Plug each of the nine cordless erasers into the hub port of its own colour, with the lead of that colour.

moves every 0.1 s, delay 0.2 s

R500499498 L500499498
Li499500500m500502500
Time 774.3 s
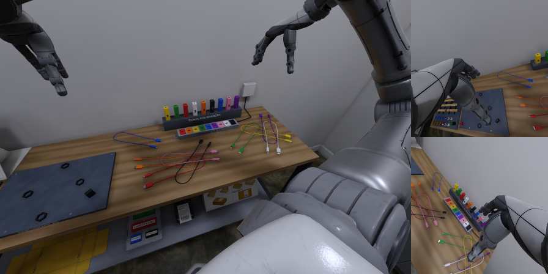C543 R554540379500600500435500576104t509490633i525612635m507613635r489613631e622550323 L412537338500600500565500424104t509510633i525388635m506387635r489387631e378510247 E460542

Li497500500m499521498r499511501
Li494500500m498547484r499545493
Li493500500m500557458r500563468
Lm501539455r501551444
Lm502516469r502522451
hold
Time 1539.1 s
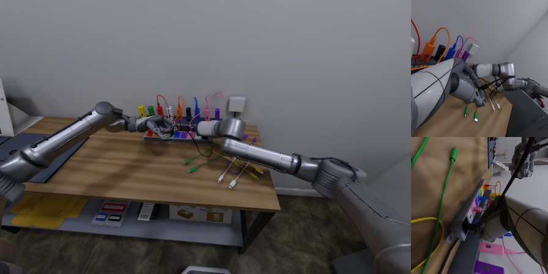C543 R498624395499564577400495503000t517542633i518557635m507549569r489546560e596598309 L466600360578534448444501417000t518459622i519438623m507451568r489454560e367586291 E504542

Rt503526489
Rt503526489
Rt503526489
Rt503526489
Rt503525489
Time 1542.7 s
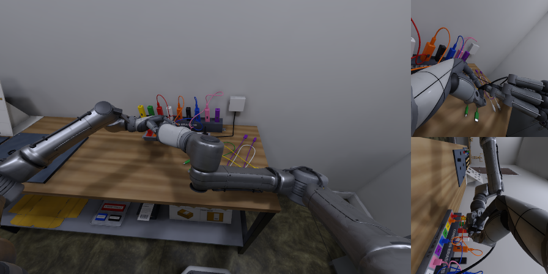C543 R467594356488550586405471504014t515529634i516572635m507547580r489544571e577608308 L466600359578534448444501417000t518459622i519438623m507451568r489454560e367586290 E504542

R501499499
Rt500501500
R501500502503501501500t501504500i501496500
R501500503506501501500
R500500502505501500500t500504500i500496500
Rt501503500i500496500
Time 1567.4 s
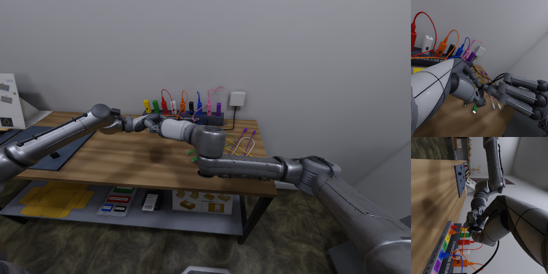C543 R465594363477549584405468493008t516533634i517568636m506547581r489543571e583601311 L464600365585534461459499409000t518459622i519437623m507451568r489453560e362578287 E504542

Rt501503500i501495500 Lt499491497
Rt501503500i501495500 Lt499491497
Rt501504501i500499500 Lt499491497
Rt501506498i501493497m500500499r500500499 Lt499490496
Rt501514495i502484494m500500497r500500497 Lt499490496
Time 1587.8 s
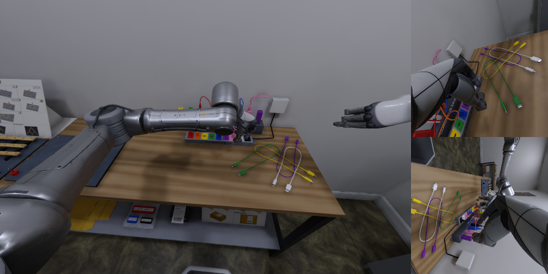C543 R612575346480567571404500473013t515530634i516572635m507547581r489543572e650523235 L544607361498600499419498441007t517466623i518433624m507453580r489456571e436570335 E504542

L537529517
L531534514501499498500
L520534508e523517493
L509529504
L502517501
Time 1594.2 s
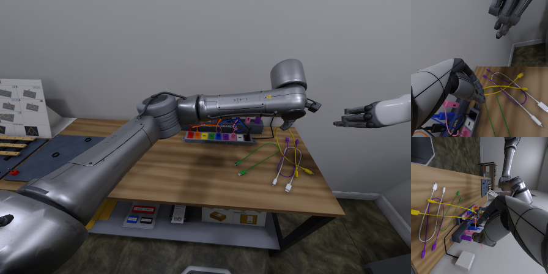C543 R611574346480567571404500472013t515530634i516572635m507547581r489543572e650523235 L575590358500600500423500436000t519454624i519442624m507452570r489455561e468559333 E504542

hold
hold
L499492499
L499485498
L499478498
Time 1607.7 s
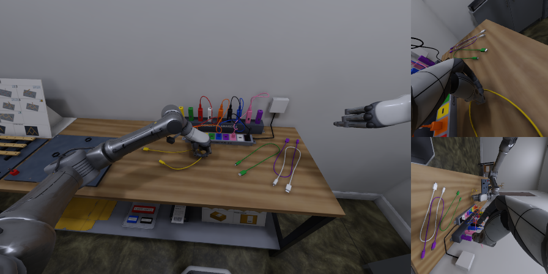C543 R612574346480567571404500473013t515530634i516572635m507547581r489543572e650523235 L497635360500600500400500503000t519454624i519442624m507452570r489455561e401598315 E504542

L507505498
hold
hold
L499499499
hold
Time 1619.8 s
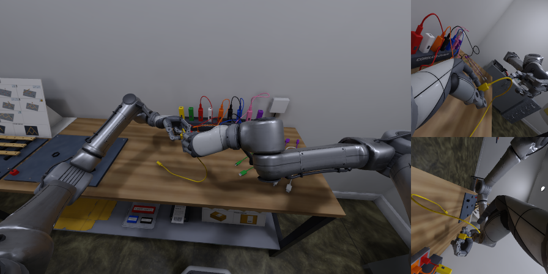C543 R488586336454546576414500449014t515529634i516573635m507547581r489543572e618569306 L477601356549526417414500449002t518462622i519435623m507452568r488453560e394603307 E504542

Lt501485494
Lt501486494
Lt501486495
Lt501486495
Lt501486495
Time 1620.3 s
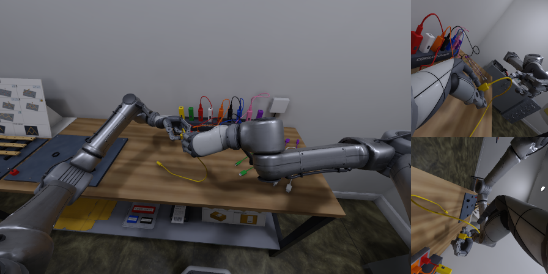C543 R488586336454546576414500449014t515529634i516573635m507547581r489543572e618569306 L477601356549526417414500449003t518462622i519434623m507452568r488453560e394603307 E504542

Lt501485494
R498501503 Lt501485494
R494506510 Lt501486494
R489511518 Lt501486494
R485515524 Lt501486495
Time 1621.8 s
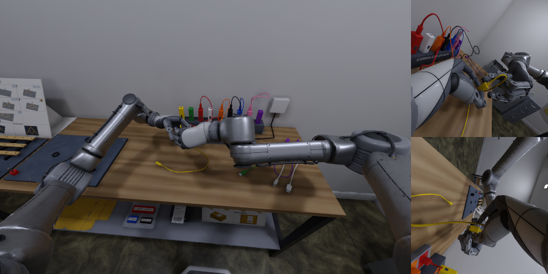C543 R478596353454546576414500449015t515529634i516573635m507547580r489543572e607574312 L477601356549526417414500449002t518462622i519434623m507452568r488453560e394603307 E504542

Rm500500501 Lt501486494
Lt501485494
Lt500486495
Lt500486495
Lt500486495
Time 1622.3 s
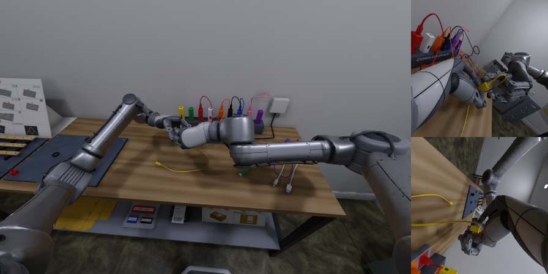C543 R478596354454546576414500449015t515529634i516573635m507547580r489543571e607574312 L477601356549526417414500449002t518462622i519434623m507452568r488453560e394603307 E504542

Rr499500501 Lt500485494
R500498500498500499500 Lt500485494
R499496501496501496500 Lt500486494
R498495502495502494500 Lt500486495
R498496502495502493500r501500500 Lt500486495
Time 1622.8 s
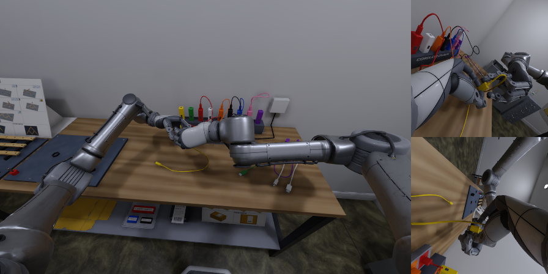C543 R478595354456549575414501449015t515529634i516573635m507547580r488543572e606570313 L477601356549526417414500449002t518462622i519434623m507452568r488453560e394603307 E504542

R499497501496501495500 Lt500486495
Lt500486494
R501499499499500499500 Lt500486494
Lt500486495
R500499499 Lt500486495
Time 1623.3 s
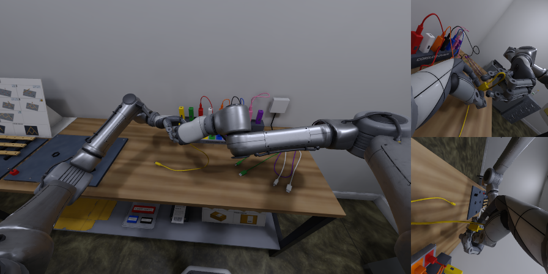C543 R478595355461555573413504450015t515529634i516573635m507547580r489544572e604562316 L477601356549526417414500449002t518462621i519434623m507452568r488453560e394603307 E504542

Lt500486495
Lt500486495
Lt500486495
Lt500486494
Ri500499500 Lt500485494
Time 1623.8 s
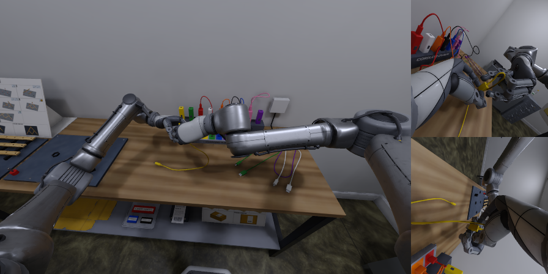C543 R477595355461556573413505450015t515529634i516573635m507547580r489544572e604561316 L477601356549526417414500449002t518462622i519435623m507452568r488453560e394603307 E504542

Rt501504500i500496500 Lt500486495
R500500500 Lt500486495
Ri500495500 Lt500486495
Rt500503500i500495500 Lt500486494
Ri500495500 Lt500485494
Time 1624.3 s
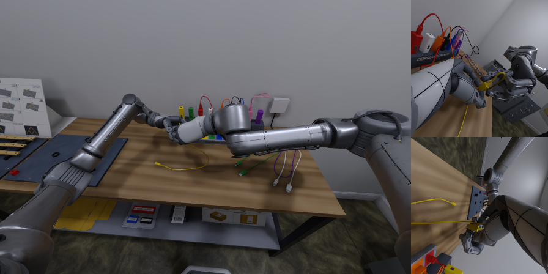C543 R477595355461556573413504450010t516533634i517570635m507547580r489544572e604561317 L477601356549526417414500449002t518462622i519434623m507452568r488453560e394603307 E504542

Rt500503500i500495500 Lt500486495
Rt500503501i500499500 Lt500486495
Rt501511497i502488496m500500499r500500499 Lt500486495
Rt503525491i505474489m500500496r500500497 Lt500486494
Rt504536483i507463481r500500497 Lt500486494
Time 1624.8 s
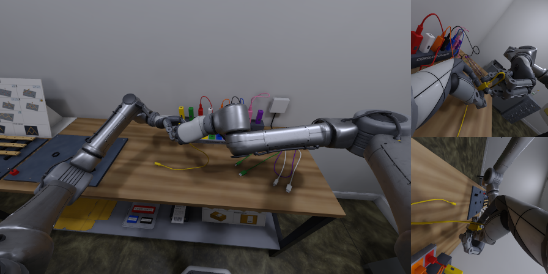C543 R477595355461556573413504450005t516535635i517565636m507547580r489543571e604561316 L477601356549526417414500449002t518462622i519435623m507452568r488453560e394603307 E504542

Rt504535484m500500497r500500497 Lt500486495
Rt504535484i507465482m500500497r500500497 Lt500486495
Rt504535484m500500497r500500497 Lt500486495
Rt504535483i507464481m500500497r500500497 Lt500486495
Rt504535483m500500497r500501497 Lt500486495
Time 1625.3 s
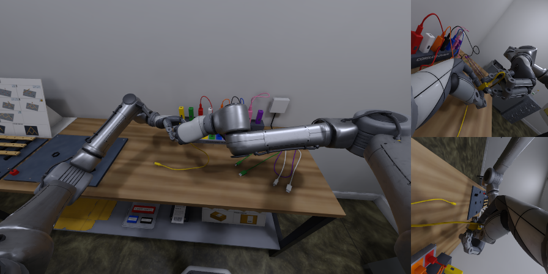C543 R477595355461556573413504450002t516537634i517563635m507548575r489544566e604561316 L477601356549526417414500449002t518462622i519434623m507452568r488453560e394603307 E504542

Rt504535483m500500497r500501497 Lt500486494
Rt504535483m500500497r500501497 Lt500486494
Rt504535483m500500497 Lt500486495
Rt504535483m500500497r500501498 Lt500486495
Rt504535483m500501498r499502499 Lt500486495
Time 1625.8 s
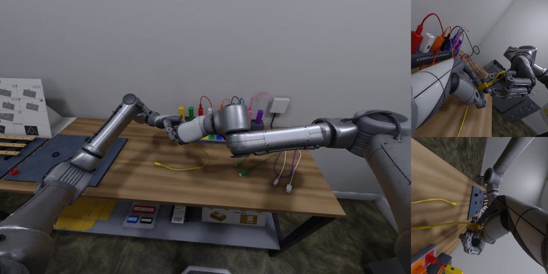C543 R477595355461556573413504450002t516537634i517564635m507548570r489545562e604561316 L477601356549526417414500449002t518462622i519434623m507452568r488453560e394603307 E504542

Rt504535483 Lt500486495
Rt504535483 Lt500486495
Rt504535483 Lt500486495
Rt504535483 Lt500488496i501511496
Rt504535483 Lt500496499i501504499
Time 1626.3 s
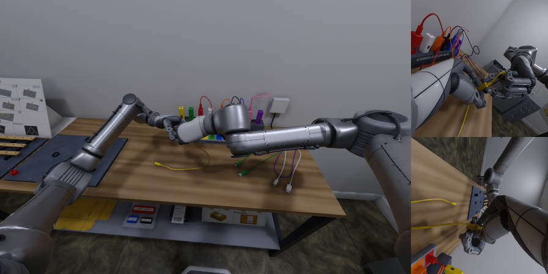C543 R477595355461556573413504450003t516537634i517564635m507549568r488547560e604561316 L477601356549526417414500449002t518462622i519434623m507452568r488453560e394603307 E504542

Rt504535483 Lt500501500i501500500
Rt504535483 Li501500500
Rt504535484 Li500500499
Rt504535484 Lt500501499i499499499
Rt504535483 Lt499502499i499498499
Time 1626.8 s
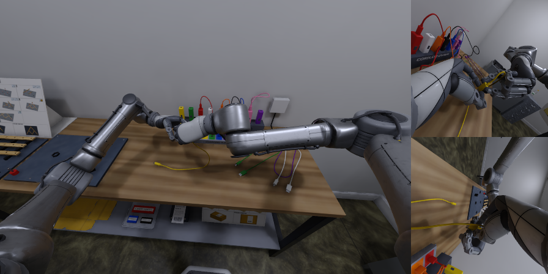C543 R477595355461556573413504450003t516537634i517564636m507549568r488547560e604561316 L477601356549526417414500449005t517464622i519433624m507452568r488453560e394603307 E504542

Rt504535483 Lt499507500i499494500m500501503r500501503
Rt504535483 Lm500501506r500501505
Rt504535483 Li499497501m500500506r500501506
Rt504535483 L500499499i500500501m500500507r501501506
Rt504535483 L493497505501499501500i500501500m500500506r501501505
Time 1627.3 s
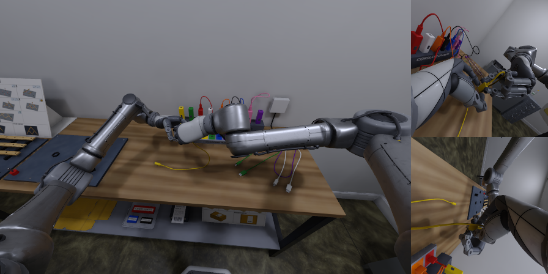C543 R477595355461556573413504450003t516537634i517564635m507549568r488547560e604561317 L477601356549526417414500449014t516470622i518427623m507453573r488454565e394603307 E504542

Rt504535483 L485495512503498501500i500501500r500502504
Rt504535483 L480495512507496504500m500500502
Rt504535483 L480497507511493508500r500501501
Rt504535483 L480498501514491510500
Rt504535483 L481499499515490510500
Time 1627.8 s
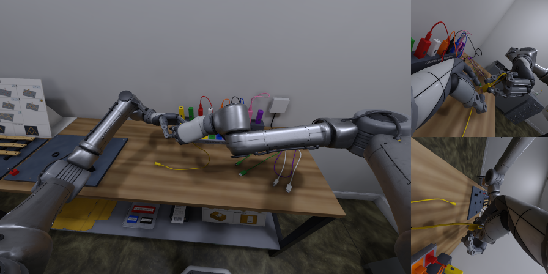C543 R477595355461556573413504450003t516537634i517564635m507549568r488547560e604561316 L471600360552533421416500445014t516471622i518428624m507453579r489457571e390599306 E504542

Rt504535483 L482500498514490511500
Rt504535483 L482502497513491512500
R501499499t504535483 L483502495513491512500
Rt504535483 L484503494513491512500
Rt504535483 L484504494512491512500
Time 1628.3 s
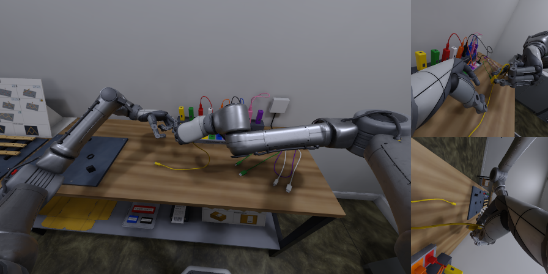C543 R477595355461556573413504450003t516537634i517564635m507549568r488547560e604561317 L461602361554561442427500432014t516471622i518428624m507453580r489457571e376595297 E504542

Rt504535483 L484505494512491513500
Rt504535483 L485507493511490513500
Rt504535483 L486507493511490514500
Rt504535483 L487508492510491514500
Rt504535483 L487509492510491515500
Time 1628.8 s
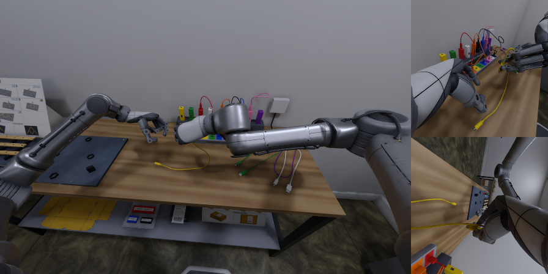C543 R477595355461556573413504450003t516537634i517564635m507549568r488547560e604561317 L452606360546582465439500420014t516471622i518428624m507453580r489457571e366590286 E504542

Rt504535483 L488511492510491515500
Rt504535483 L489513493509491515500
Rt504535483 L490514493508491515500
Rt504535483 L490515493508490516500
Rt504535483 L492518493507490517500
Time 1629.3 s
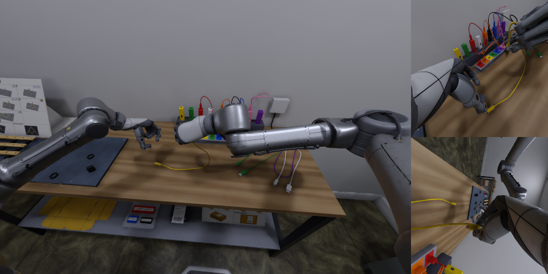C543 R477595355461556573413504450003t516537634i517564635m507549568r488547560e604561317 L444613357524596488455500411014t516471622i518428624m507453580r489457571e361588279 E504542

Rt504535483 L494521494507491516500
Rt504535483 L496522496505493513500
Rt504535483 L498521497503496508500
Rt504535483 L499514498501498504500
Rt504535483 L500506498501499502500
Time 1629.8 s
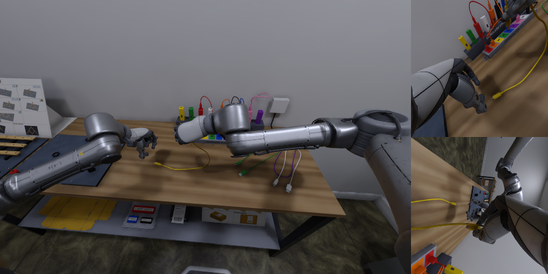C543 R477595355461556573413504450003t516537634i517564636m507549568r488547560e604561317 L440623356503600499467500406014t516471622i518428624m507453580r489457571e363594278 E504542

Rt504535483
Rt504535483
Rt504535483 L502500499t500499501i500502500
Rt504535483 L507510497t500500501i500501499
Rt504535483 L512522495499501500500t500496499i500505498m500500499r500500499
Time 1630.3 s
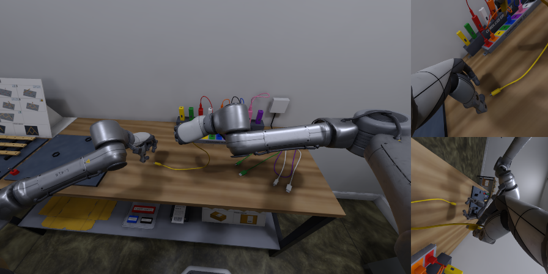C543 R477595355461556573413504450003t516537634i517564635m507549568r488547560e604561317 L440626355500600500468500405014t516471622i518428624m507453580r489457571e363595277 E504542

Rt504535483 L511527495t500498500i500502500m500500501r500500501
Rt504535483 L505524497t500496499i500503500m499500500r500500499
Rt504535483 L501518498t500500501i500499501m500500501r500500501
Rt504535483 L500512499
Rt504535483 L501506499t500501500
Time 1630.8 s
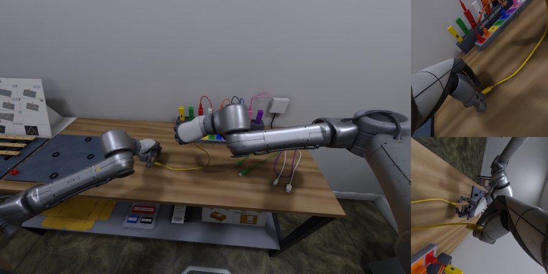C543 R477595355461556573413504450003t516537634i517564635m507549568r488547560e604561317 L443637354500600499468499405009t517467622i518431623m507453580r489457571e366602275 E504542

Rt504535483
Rt504535483
Rt504535483
Rt504535483 L501500499
Rt504535483
Rt504535483 Lt500499500i500501500
Rt504535483 Lt501496500i500504500
Rt504535483 Lt501495500
Rt504535483 Lt501495500i501504500
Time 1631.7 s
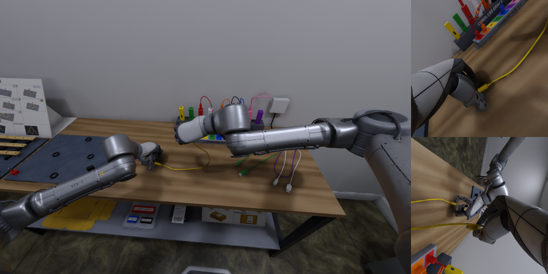C543 R477595355461556573413504450003t516537634i517564635m507549568r488547560e604561317 L443639354500600500468500405010t517468622i518431623m507453580r489457572e367603275 E504542

Rt504535483 Lt501495500i501504501
Rt504535483 Lt500496500i500504501
Rt504535483 Lt501495500i500504501
Rt504535483 Lt500498499i500502499r500500499
Rt504535483 Lt500495498i501505497m500500498r500500497
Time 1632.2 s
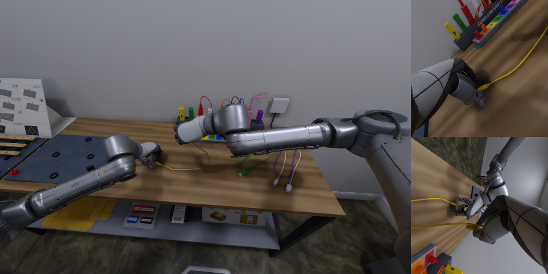C543 R477595355461556573413504450003t516537634i517564635m507549568r488547560e604561317 L443639354500600500467500405000t518461622i519436624m507453580r489457572e367603275 E504542

Rt504535483 Lt501491496i502509495m500500496
Rt504535483 Lt501490496r500500497
Rt504535483 L500495499t500490496i501509496m500500497r500500497
Rt504535483 L501488499t500491497m500500497r500500497
Rt504535483 L502477499t500491497m500500497r500500497
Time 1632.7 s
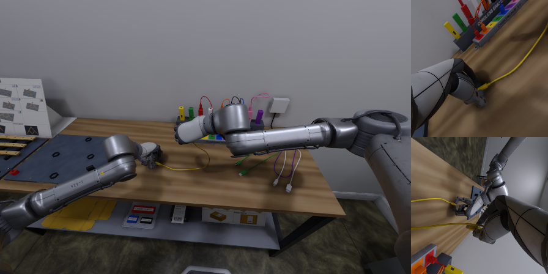C543 R477595355461556573413504450003t516537634i517564635m507549568r488547560e604561317 L443639354500600499468499405000t518459622i519437623m507453576r489457568e367603275 E504542

Rt504535483 L504470500t501491497m500500497r500499497
Rt504535483 L504467501498499494500t501490497m500500497r500499497
Rt504535483 L504469501496497487500t501491497m500500497r500499497
Rt504535483 L504472501495496482500t501491497m500500497
Rt504535483 L505476502494496481500t500491496m500499497r500499498
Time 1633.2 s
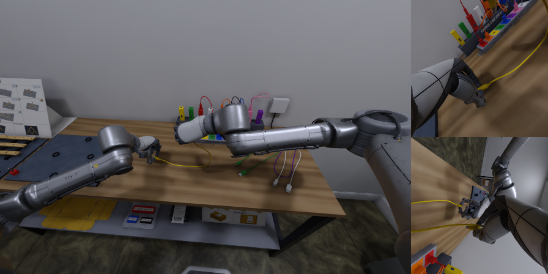C543 R477595355461556573413504450003t516537634i517564636m507549568r488547560e604561317 L444626354508600497469500405000t518459622i519437623m507453571r489455562e364597278 E504542

Rt504535483 L506479502494496481500t500491496
R502500499500501500500t504535483 L506481502495496481500t500491497r500498499
R508508502500502500500t504535483 L506483502496496481500t500491497
R515518506499504500500t504535483 L507485502496496481500t500491497
R524528513498508501500t504535483 L509486502496495482500t500491496
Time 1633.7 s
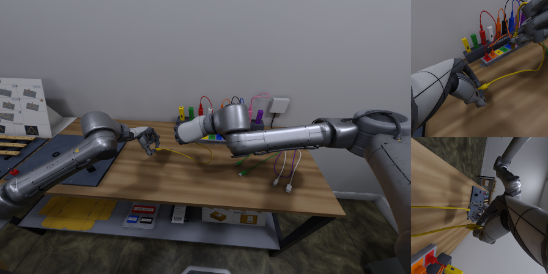C543 R478595355461556573413504451003t516537634i517564636m507549568r488547560e604563316 L448616355538592490475500403000t518459622i519437623m507452568r489454560e363597274 E504542

R528534519498512501500t504535483 L510486502496496482500t500491496
R528535525497515501500t504535483 L510487502496496481500t500491497
R524531529497517501500t504535483 L510489502496496480500t500491497
R519525531497519501500t504535483 L511489502497495480500t500491497
R515519531497519501500t504535483 L514490502497496481500t500491497
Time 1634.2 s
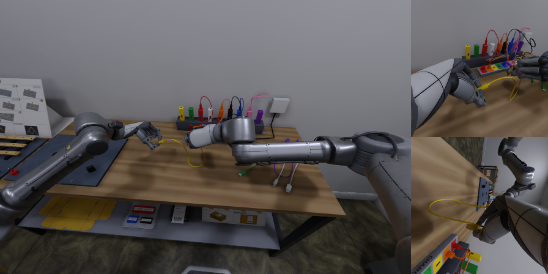C543 R490611365475559577405502468003t516537634i517564635m507549568r488547560e609579310 L453608357567574488482500402000t518459622i519437623m507452568r489453560e365604270 E504542

R511513529497518501500t504535483 L516490502498496481500t500491497
R507508526498516501500t504535483 L517490502498496481500t500491496
R504505523498513501500t504535483 L516491502498496484500t500491496
R503503522498511501500t504535483 L515493502499497487500t500491496
R503502524499508501500t504535483 L513495502499498490500t500491497
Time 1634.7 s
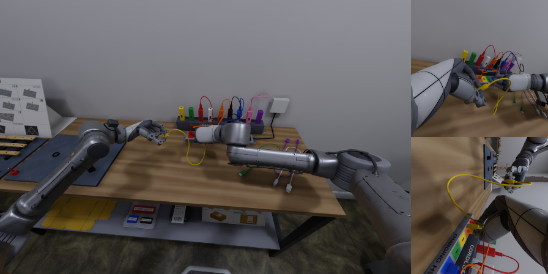C543 R497620381498564577400499499003t516537634i517564636m507549568r488547560e602590309 L462602359589545491490500400000t518459622i519437623m507452568r489453560e372615267 E504542

R503503524t504535483 L511496501499498492500t500491497i502510496
R503503522t504535483 L507497500t500491497
R502502517t504535483 Lt500491497
R501500509t504535483 Lt500491496
R501500503t504535483 Lt500490496
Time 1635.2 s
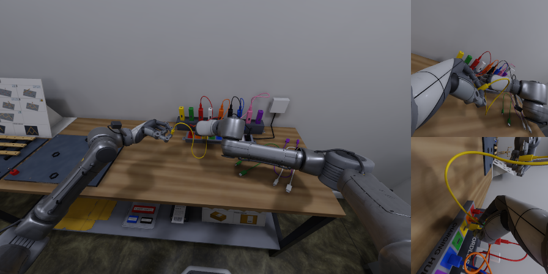C543 R498622393503565576400498506003t516537634i517564636m507549568r488547560e597590311 L466600360594534493493499400000t518459622i519438623m507452568r489453560e377620267 E504542

Rt504535483 Lt500490496
Rt504535483 Lt499491496
Rt504535483 Lt499491496
R501501498502501500500t504535483 Lt499491496
R502503497503502500500t504535483 Lt499490496
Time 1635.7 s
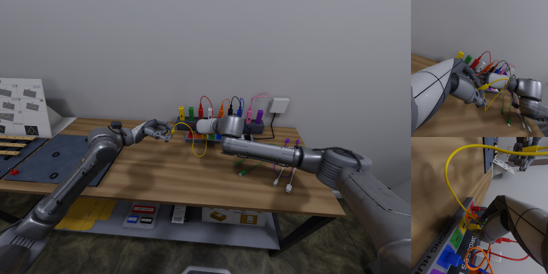C543 R498622394503564576400498506003t516537634i517564636m507549568r488547560e597590312 L466600360594534493493499400000t518460622i519438623m507452568r489453560e377620267 E504542

R502504498t504535483 Lt499490496
R501503499t504535483 Lt499490496
R500503499t504535483 Lt499490496
R500503499t504535483 Lt499490496
R501503499t504535483 Lt499490496
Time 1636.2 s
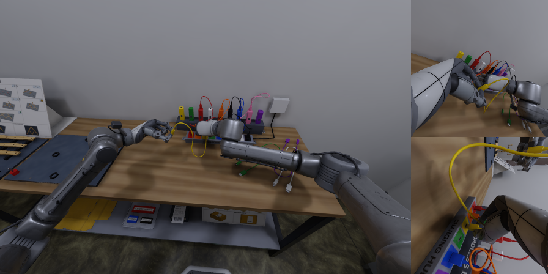C543 R499624394504563578400498507003t516537634i517564635m507549568r488547560e597594310 L466600360594534493493499400000t518460622i519438623m507452568r489453560e377620267 E504542

R501504499t504535483 Lt499490496
R501504499t504535483 Lt499490496
Rt504535483 Lt499491496
Rt504535483 Lt499491496
Rt504535483 Lt499491497
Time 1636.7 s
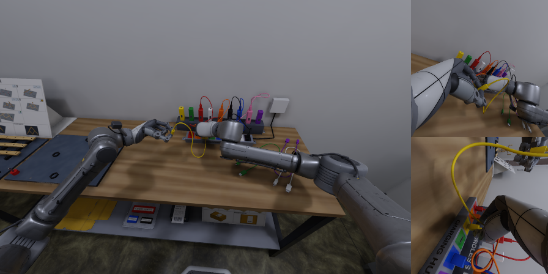C543 R499625394504562578400498507003t516537634i517564635m507549568r488547560e596595310 L466600360594534493493499400000t518460622i519438623m507452568r489453560e377620267 E504542

Rt504535483 Lt499490497
R501505499t504535483 Lt499490497
R501506499t504535483 Lt499490496
R502508499t504535483 Lt499490496
R502509500t504535484 Lt499490496
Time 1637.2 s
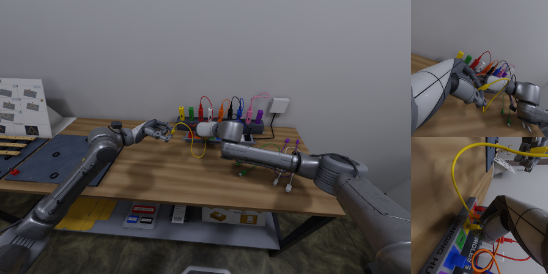C543 R499625394504562578400498507003t516537634i517564635m507549568r488547560e596595310 L466600360594534493493499400000t518460622i519438623m507452568r489453560e377620268 E504542

R502510500t504535484 L501499500t499491496
R502511500t504535483 Lt499491496
R502512500t504535483 Lt499491496
R502512500t504535483 Lt499491497
R502511500t504535484 Lt499490497
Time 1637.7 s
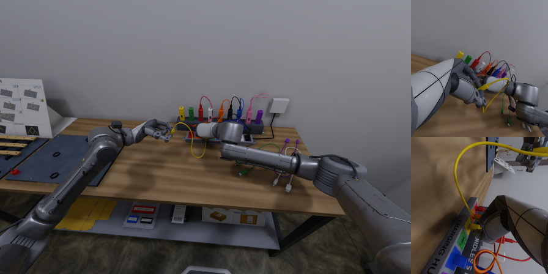C543 R499627394504562579400497507003t516537634i517564635m507549568r488547560e596596310 L466600360594534493493500400000t518460622i519438623m507452568r489453560e377620268 E504542

Rt504535483 Lt499490497
R502506499t504535483 Lt499490496
R502504499t504535483 Lt499490496
Rt504535484 Lt499490496
Rt504535484 Lt499491496
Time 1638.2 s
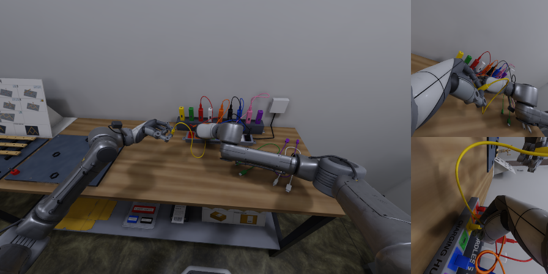C543 R499627394504562578400497507003t516537634i517564635m507549568r488547560e596596309 L466600360594534493493499400000t518460622i519438623m507452568r489453560e377620268 E504542

Rt504535483 Lt499491496
Rt504535483 Lt499491497
R502504499t504535484 Lt499491497
R502502499t503527489i506471487m500499502r501499502 Lt499491497
R501499498t501509497i502490496m500500504r501499505 Lt499490496
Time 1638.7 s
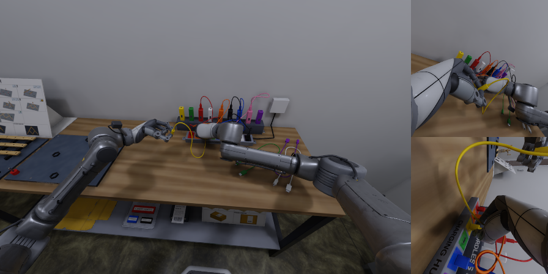C543 R499627394504562578400497507003t516537634i517564635m507549568r488547560e596596309 L466600360594534493493499400000t518460622i519438623m507452568r489453560e377620268 E504542

Rt499495500i500505500m500497508r501497508 Lt499490496
R501498497t499492500i500508500m499499509r500499506 Lt499490496
R501496495t499492500i499508500r500499507 Lt499491497
R501493493t499495501i499507500m500501503r499499506 Lt499491497
R503489488t500499500m500500502r500499504 Lt499491497
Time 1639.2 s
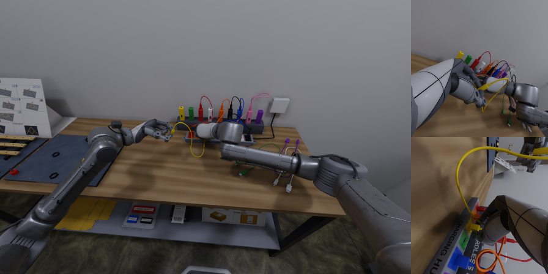C543 R499626393504563578400498507012t515530634i517570635m507547578r489544569e597596309 L466600360594534493493499400000t518460622i519438623m507452568r489453560e377620267 E504542

R505483481t500501500i499501500r500499500 Lt499490496
R508474472i500498500r500500498 Lt499490496
R511467464 Lt499490496
R511464458i500498500e522482496 Lt499491496
R509465455 Lt499491497
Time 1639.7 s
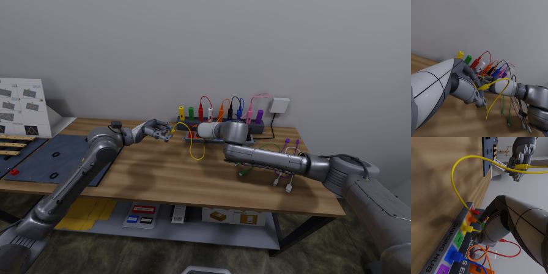C543 R502614380504562578400497507014t515529634i516573635m507547580r489543571e604592307 L466600360594534493493499400000t518460622i519438623m507452568r489453560e377620267 E504542

R506466454500499500500 Lt499491497
R502467454500498502500 Lt499491497
R497468453500497504500 Lt499490496
R491470454500496506500 Lt499490496
R482471456500493508500 Lt499490496
